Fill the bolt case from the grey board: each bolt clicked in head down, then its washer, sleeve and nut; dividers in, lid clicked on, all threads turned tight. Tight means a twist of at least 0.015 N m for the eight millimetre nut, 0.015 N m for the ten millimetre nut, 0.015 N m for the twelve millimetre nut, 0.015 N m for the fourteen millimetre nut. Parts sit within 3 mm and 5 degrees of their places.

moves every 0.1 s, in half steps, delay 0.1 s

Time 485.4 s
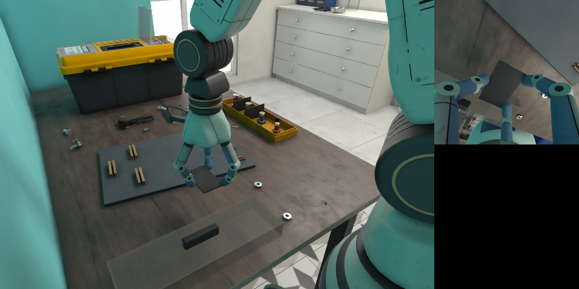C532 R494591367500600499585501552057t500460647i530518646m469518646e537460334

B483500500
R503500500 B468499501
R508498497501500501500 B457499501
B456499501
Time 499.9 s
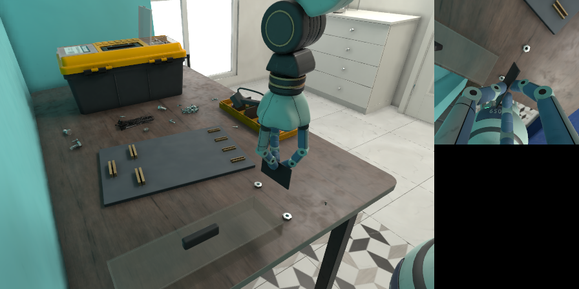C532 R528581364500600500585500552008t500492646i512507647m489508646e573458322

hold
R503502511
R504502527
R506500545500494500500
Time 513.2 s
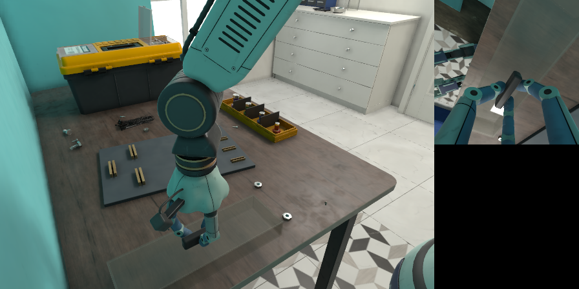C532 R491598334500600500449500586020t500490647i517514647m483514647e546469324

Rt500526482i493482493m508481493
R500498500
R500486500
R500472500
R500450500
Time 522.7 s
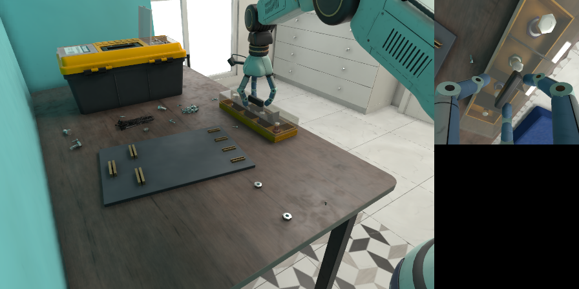C532 R531592469500600502586499552061t500462647i533520647m467520647e558508388

R499452501
R499436501
R500428500497500500500
R500426500
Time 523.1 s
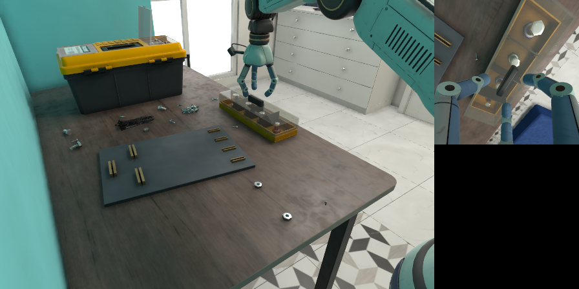C532 R531581469500600502586499552061t500462647i533520647m467519647e559505387

R499434501
R499446501
R500462500497500500500
R500474500
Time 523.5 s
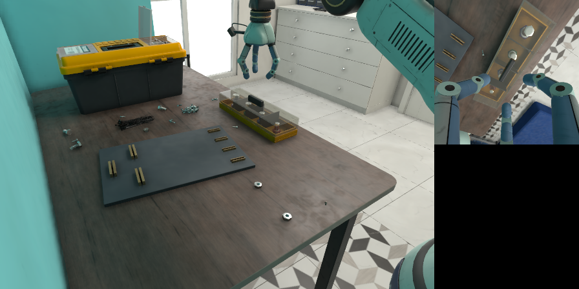C532 R531568469500600501586500552061t500462647i533520647m467519647e559505387

hold
R500498500
hold
hold
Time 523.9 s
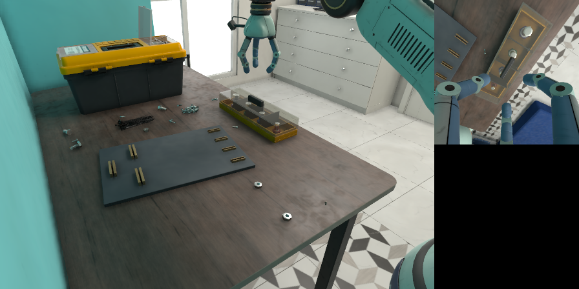C532 R531565469500600500586500552061t500462647i533520647m467519647e560506387

hold
hold
hold
hold
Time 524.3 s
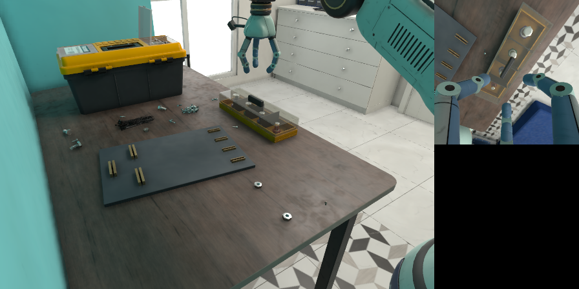C532 R531565469500600500586500552061t500462647i533520647m467519647e560506387

hold
hold
hold
hold
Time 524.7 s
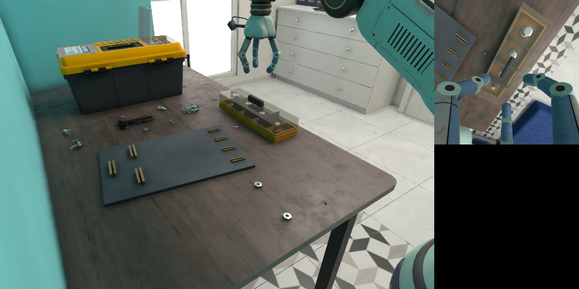C532 R531565469500600500586500552061t500462647i533520647m467519647e560506387

done
